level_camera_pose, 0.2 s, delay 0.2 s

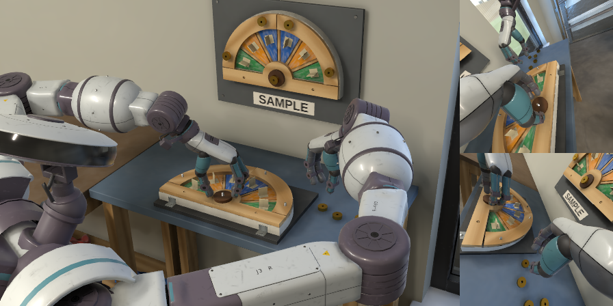R 203 824 1339, -1 100 2, -48 -2 88, 32, tips 22 32 154, 33 84 155, 9 84 154. L -60 840 1347, 4 100 0, -100 4 2, 45, tips 21 -25 153, 34 -90 155, 9 -90 154. Camera 1755, -2 48 88, 100 5 0
R551706585499600502452498588032t500500500i500500500m500500500 L485710587504600500400504502045t500500500i500500500m500500500

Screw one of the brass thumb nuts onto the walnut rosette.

R550708585500600502482498598032 L476706595503600500400503503034t500493500i500504500m500504500
